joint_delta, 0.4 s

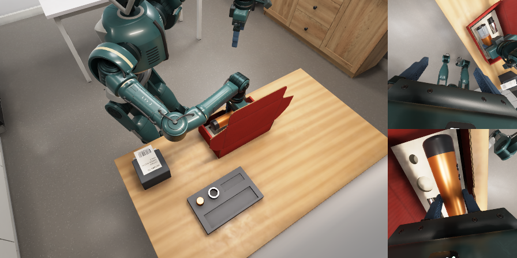R joints 75 24 -78 88 -103 95 11, 491 -84 881, 0 0 -100, -77 64 1, 47. L joints 125 31 -98 92 -59 99 -118, 433 118 1145, 0 0 -100, 0 -100 0, 110. Torso joints 363. Base. Camera 547 -737 1730, -19 52 -83, 94 33 -1

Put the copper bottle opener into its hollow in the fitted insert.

R497503499501497495498487 L500501500501500500500500 B500500500
